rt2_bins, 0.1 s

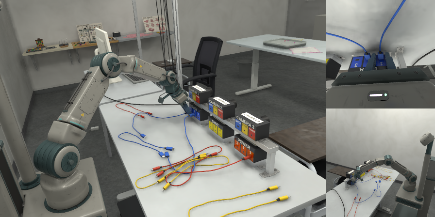R 694 312 49, 45 -1 -89, 0 100 -1, 27. Base. Camera 167 -804 609, 30 87 -40, 93 -37 -9

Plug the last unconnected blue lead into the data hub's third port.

0 120 121 137 128 128 127 192 128 128 128
